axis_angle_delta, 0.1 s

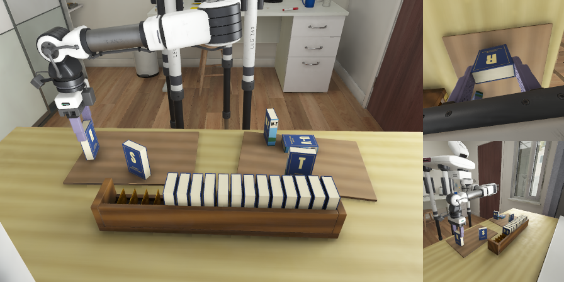R 503 -466 839, 0 -1 -100, -98 19 0, 60. Base. Camera 1212 -307 1259, -78 21 -59, 27 96 -2

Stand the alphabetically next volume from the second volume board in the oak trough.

position: 3.3 2.0 4.3; rotation: 0.00 0.00 -1.00 1.0; gripper: 5.3
base: 0.0 0.0 0.0
